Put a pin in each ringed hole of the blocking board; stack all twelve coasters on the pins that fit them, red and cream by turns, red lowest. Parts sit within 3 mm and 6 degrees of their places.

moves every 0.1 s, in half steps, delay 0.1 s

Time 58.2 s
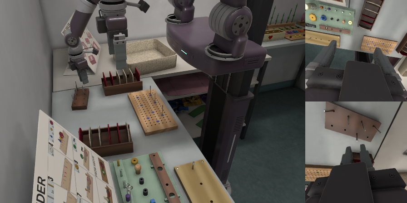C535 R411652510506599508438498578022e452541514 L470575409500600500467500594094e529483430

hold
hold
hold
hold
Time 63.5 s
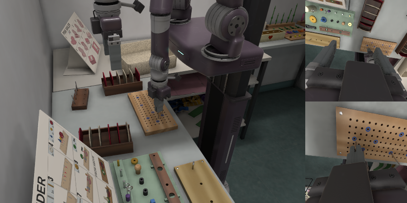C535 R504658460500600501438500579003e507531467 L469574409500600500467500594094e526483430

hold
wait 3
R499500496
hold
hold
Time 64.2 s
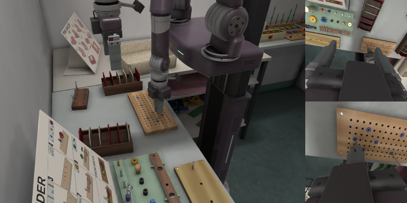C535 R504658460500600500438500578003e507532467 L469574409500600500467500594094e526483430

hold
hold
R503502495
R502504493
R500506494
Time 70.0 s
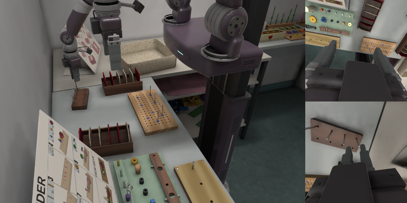C535 R400653519497600504438495578022e449544521 L469574409500600500467500594094e526484430

R502500501498500499500
R499502502497500497500
R495508505494502493500
R493510504492502492500
R495516503490500492500
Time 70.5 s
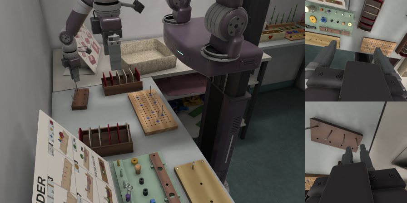C535 R399654520499600502438498579022e448546522 L469574409500600500467500594094e526484430

R498522500493500496500
R502532500497500497500
R503538497
R505532497
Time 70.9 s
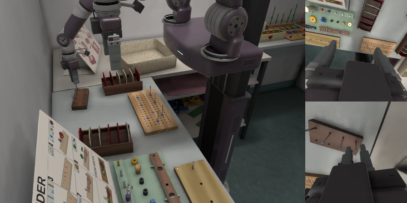C535 R398659520504600497439505579022e447554524 L469574409500600500467500594094e526484430

R504520499
hold
R502500500
hold
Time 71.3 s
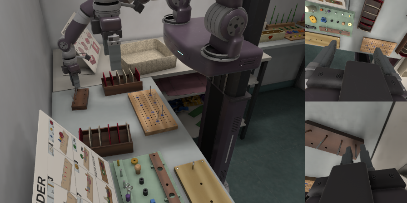C535 R398664520504600497438505579022e447559524 L469574409500600500467500594094e526484430

R503498497500500502478
hold
hold
R502498500500500500500
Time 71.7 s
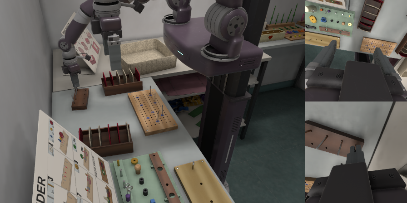C535 R398664520504600497438504579003e447558524 L469574409500600500467500594094e526484430

hold
R502492500
R502484500
R502466500
R502452501
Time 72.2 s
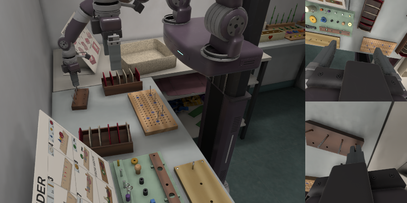C535 R398662520504600497438504579003e447557524 L469574409500600500467500594094e526484430

R504450499
R511458495
R531476484
R552490470
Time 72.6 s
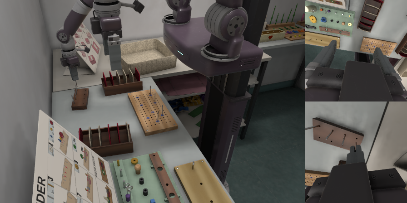C535 R399653520503600497438504579003e447548524 L469574409500600500467500594094e526484430

R575498456
R588498449502500500500
R595498445
R599500444500500500500
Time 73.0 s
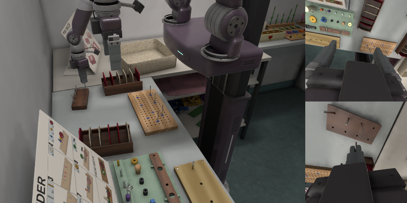C535 R412653512503600498438504579003e451538518 L469574409500600500467500594094e526484430

R599500444500500500500
R597500444
R599500442502500500500
R599500442
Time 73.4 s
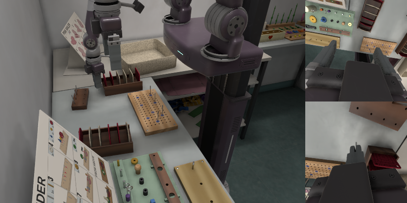C535 R432653500502600498438503579003e457531508 L469574409500600500467500594094e526484430

R597500442502500501500
R597500442502500501500
R597500442502500501500
R598500440
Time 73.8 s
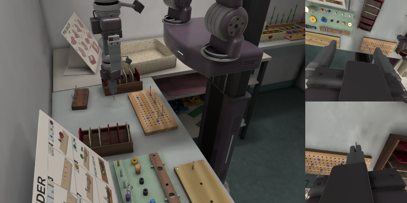C535 R454653487501600500438500579003e466528496 L469574409500600500467500594094e526484430

R596502440
R597502442
R596502440500500500500
R592502439
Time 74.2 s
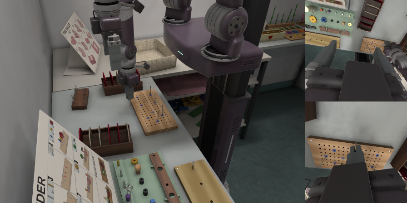C535 R474653476500600500438500579003e478527482 L469574409500600500467500594094e526484430

R585512443
R573520448
R548520461
R527516475
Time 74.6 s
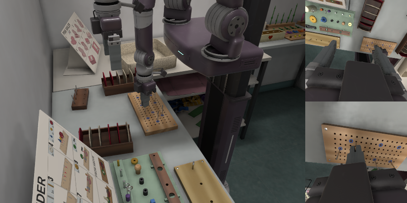C535 R491656466500600501438500579003e494529472 L469574408500600500467500594094e526484430

R511508487
hold
hold
hold
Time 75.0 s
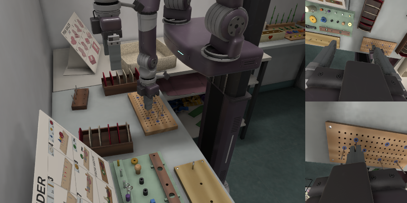C535 R493658464501600500438500579003e497531471 L469574409500600500467500594094e526484430

hold
hold
R500500498
hold
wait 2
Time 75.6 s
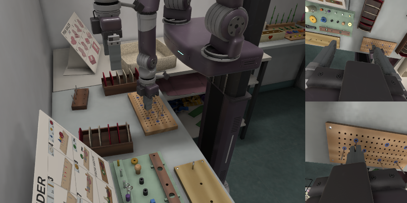C535 R493658464501600500438500579003e497532471 L469574409500600500467500594094e526484430

R501500498
R501502498
R501506498499500502500
R501508496
R501506498
R501504498500500502500
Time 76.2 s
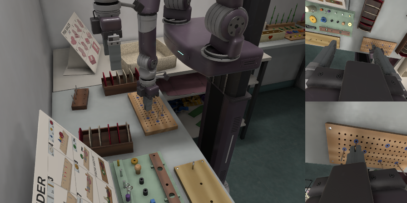C535 R492659464500600500438500579003e497533471 L469574409500600500467500594094e526484430

R501506498
R502512500
R501520498
R501524498
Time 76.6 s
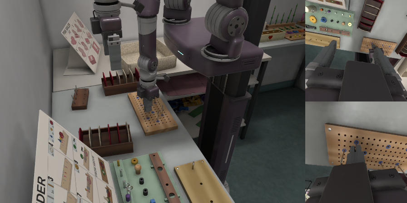C535 R492661464499600500438500579003e497534470 L469574408500600500467500594094e526484430

R501524498
R501520498
R501512498
hold
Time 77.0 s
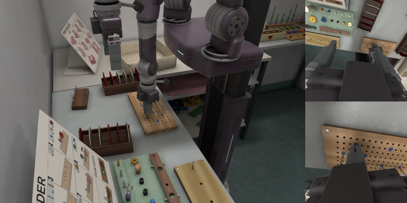C535 R492665464499600500438500579003e497538469 L469574409500600500467500594094e526484430

hold
R501508498500500500519
hold
hold
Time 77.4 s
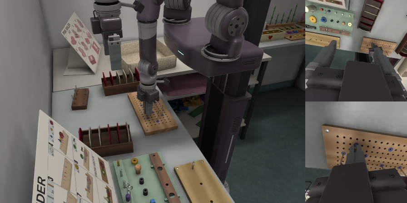C535 R492665464499600500438500579020e497538469 L469575409500600500467500594094e526484430

hold
hold
R501492498
R501482498
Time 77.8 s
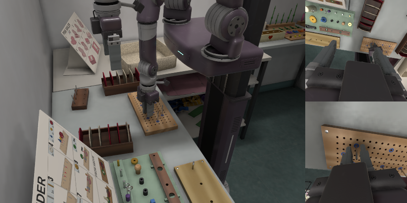C535 R492666463499600500438500579022e497539470 L469574409500600500467500594094e526484430

R501462498
R502448500
R500450500
R493462504500500498500
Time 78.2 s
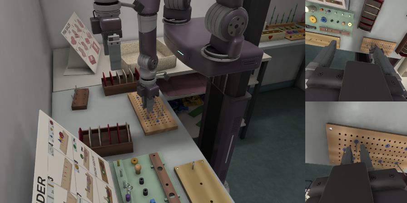C535 R492657463499600499438500579022e497532470 L469574409500600500467500594094e526484430

R472480513
R449492525500500500500
R425500538
R409500548499500502500
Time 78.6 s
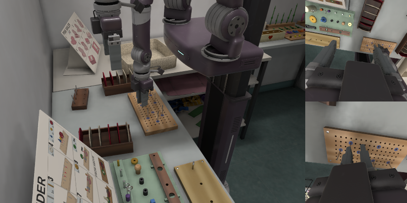C535 R485653467500600499438501579022e493527475 L469574409500600500467500594094e526484430

R400500552499500504500e418500550 Le500500498
R400500554499500504500e415500546
R400502554e414502545 Le496496501
R400502554499500504500e427506556
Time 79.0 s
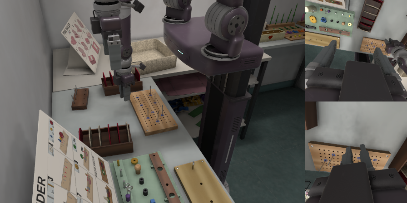C535 R464653478499600498438501579022e477527485 L469574409500600500467500594094e526483430

R403502556e444512564 Le501506504
R401500556499500504500
R398498555
R400500552499500502500
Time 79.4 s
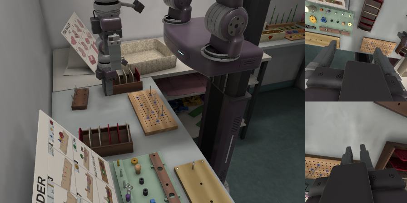C535 R443654489497600497438501579022e465529498 L469574409500600500467500594094e526484430

R399500550497500503500
R397500551497500503500
R399498550
R401498550499500502500
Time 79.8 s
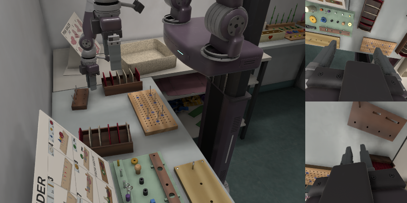C535 R422654500497600494438502579022e457534509 L469574409500600500467500594094e526484430

R409498546499500504500
R420498541499500504500
R445498528
R472498513
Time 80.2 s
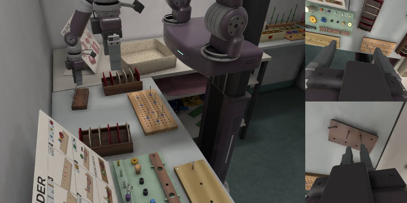C535 R404654510495600494438502579022e451541518 L469574409500600500467500594094e526484430

R488498503
hold
hold
hold
hold
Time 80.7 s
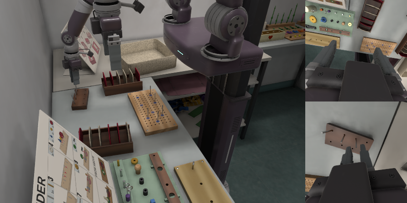C535 R401654511495600494438502579022e450543519 L469574409500600500467500594094e526484430

hold
R504498499
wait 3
R502506500
R501516498
R501536496
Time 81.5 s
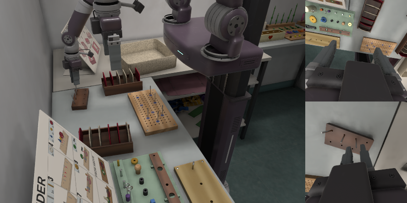C535 R401655511495600494438502579022e450544519 L469574409500600500467500594094e526484430

R499548496
R500542498499500502500
R501526498
R503512497
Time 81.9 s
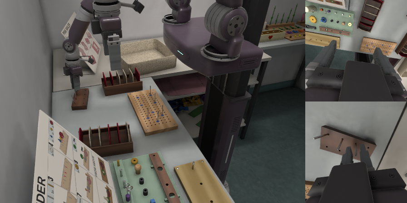C535 R400663510494600493438502578022e449552519 L469574409500600500467500594094e526484430

hold
hold
R502498500500500500478
hold
hold
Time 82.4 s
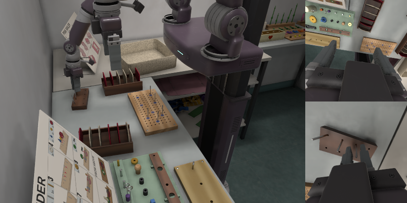C535 R401664510494600493438502579020e449553519 L469574409500600500467500594094e526484430

hold
hold
R504492499
R504482499
R504464501
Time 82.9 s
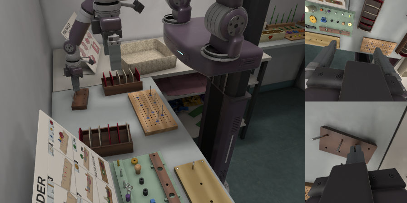C535 R401664510494600493438502579003e449553519 L469574409500600500467500594094e526484430

R507450502
R509450502
R518462497502500500500
R540478488
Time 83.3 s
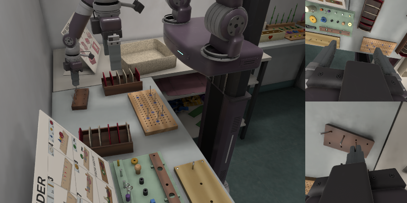C535 R401655511494600493438502579003e450544520 L469574409500600500467500594094e526484430

R564490477501500498500
R589498469501500498500
R602500462503500497500
R608500460503500497500
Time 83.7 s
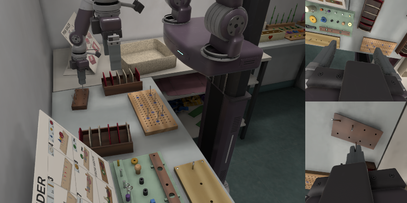C535 R413653507494600494438501579003e453536516 L469574409500600500467500594094e526484430

R608500460503500497500
R608500460503500497500
R608502460503500497500
R609502460503500497500
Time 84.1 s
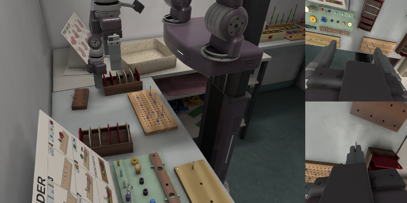C535 R435653499495600497438500579003e460529507 L469574409500600500467500594094e526484430

R609500460
R603500459501500498500
R597500461e550496454
R597500459501500496500e554498451
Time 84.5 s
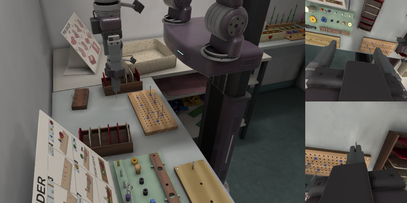C535 R457653491496600498438499579003e468526496 L469574409500600500467500594094e526484430

R600498456e558498446 Le498498500
R607500456501500496500
R609504458
R603510459501498496500
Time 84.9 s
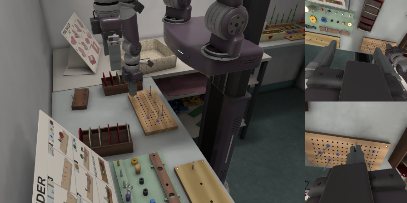C535 R478653483498600499438500579003e481526484 L469575409500600500467500594094e526483430

R592520464
R568524474
R539522484500500498500
R518514491
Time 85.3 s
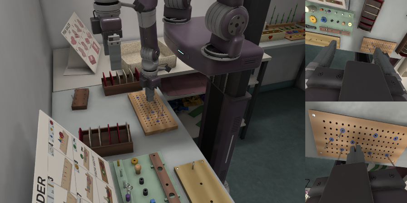C535 R496656476500600500438500578003e495529473 L469574408500600500467500594094e526483430

hold
hold
hold
hold
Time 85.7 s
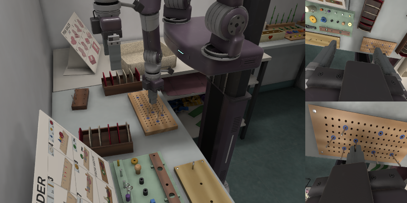C535 R498658475501600500438501578003e497531471 L469574409500600500467500594094e526483430

hold
R501500498
hold
hold
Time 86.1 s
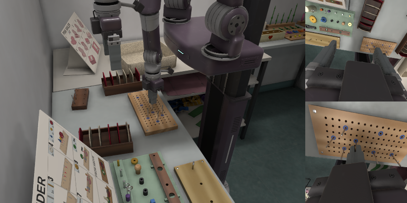C535 R498658475500600500438501578003e497531471 L469574409500600500467500594094e526483430

R503502497
hold
R504504499
R502506500500500502500
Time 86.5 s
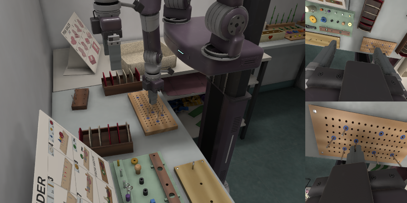C535 R498658475500600500438501578003e497531471 L469574409500600500467500594094e526483430

R501506498
R503506497
R503508497
R502514500
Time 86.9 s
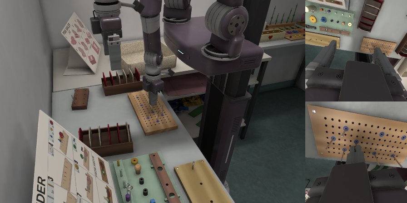C535 R498660474500600500438500578003e498532471 L469574409500600500467500594094e526483430

R502520500
R502524500
R502524500
R501520498
